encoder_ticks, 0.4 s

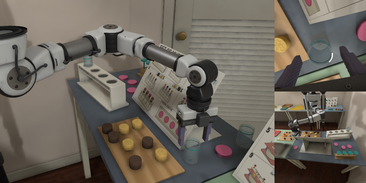R joints -26 94 95 102 87 84 28, 703 -209 88, 0 0 -100, 97 -23 0, 75. Torso joints 608. Base. Camera 268 -636 550, 43 78 -45, 88 -48 0
1747,3113,3133,3208,3043,3002,2368,75,608,0,0,2048

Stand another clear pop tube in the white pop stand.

1750,3085,3157,3204,3076,2984,2367,75,605,0,0,2048
